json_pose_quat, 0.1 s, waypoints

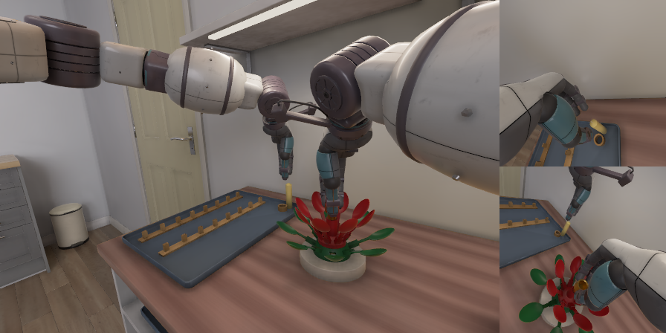R 784 54 134, 1 0 -100, 90 43 1, 17, tips 22 38 153, 34 76 154, 9 75 154. L 960 292 128, -2 -2 -100, -83 -55 3, 37, tips 21 -29 153, 34 -87 154, 9 -87 154. Base. Camera 348 -147 323, 70 68 -23, 68 -73 -7
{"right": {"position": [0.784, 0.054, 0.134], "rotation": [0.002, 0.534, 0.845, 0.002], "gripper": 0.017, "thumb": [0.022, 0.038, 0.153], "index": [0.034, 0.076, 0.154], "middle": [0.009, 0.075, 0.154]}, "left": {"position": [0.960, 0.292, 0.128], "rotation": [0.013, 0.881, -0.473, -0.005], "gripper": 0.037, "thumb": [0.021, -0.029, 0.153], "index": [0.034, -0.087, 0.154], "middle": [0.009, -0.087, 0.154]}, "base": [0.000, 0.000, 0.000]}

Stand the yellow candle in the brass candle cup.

{"right": {"position": [0.784, 0.053, 0.129], "rotation": [0.000, 0.534, 0.846, 0.000], "gripper": 0.003, "thumb": [0.024, 0.053, 0.149], "index": [0.032, 0.067, 0.151], "middle": [0.009, 0.072, 0.153]}, "left": {"position": [0.963, 0.294, 0.112], "rotation": [0.001, 0.872, -0.490, 0.000], "thumb": [0.021, -0.029, 0.154], "index": [0.034, -0.087, 0.155], "middle": [0.008, -0.086, 0.155]}}
